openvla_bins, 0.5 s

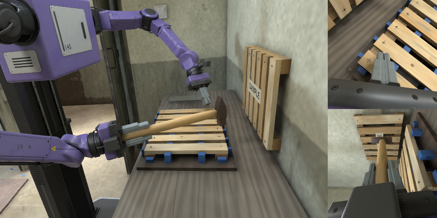R -51 62 589, 96 -25 14, 21 95 23, 25. L 178 -29 864, 32 90 -29, -92 22 -31, 1. Base. Camera 1193, -10 -93 -36

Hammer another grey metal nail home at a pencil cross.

128 128 128 128 128 128 1 122 162 42 132 147 138 0 128 128 128
